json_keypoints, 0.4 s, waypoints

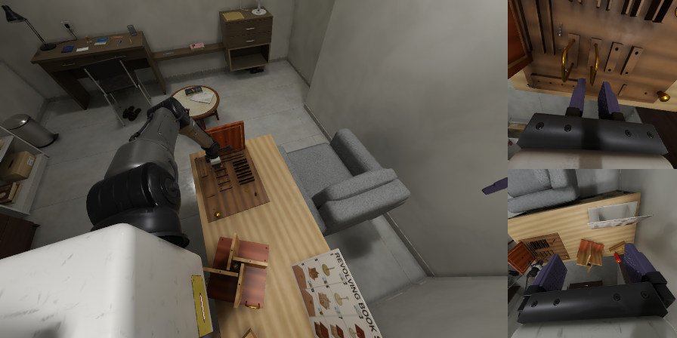R 627 5 741, 0 0 -100, 0 -100 0, 94. L 162 687 142, 0 0 -100, 1 -100 0, 23. Base. Head 71 58. Camera 182 65 1015, 17 50 -85, 95 -33 0
{"right": {"points": [627.0, 4.6, 860.7, 627.0, 61.7, 740.8, 627.0, -52.3, 740.7]}, "left": {"points": [161.8, 686.6, 262.0, 162.6, 665.2, 141.9, 162.2, 708.7, 142.0]}, "base": [0.0, 0.0, 0.000], "head": [1.239, 1.009]}

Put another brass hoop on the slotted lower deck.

{"right": {"points": [627.0, 4.5, 860.7, 627.0, 61.5, 740.7, 627.0, -52.5, 740.7]}, "left": {"points": [161.0, 686.2, 222.8, 161.7, 664.7, 102.8, 161.3, 708.2, 102.8]}, "base": [0.1, 0.0, 0.000]}
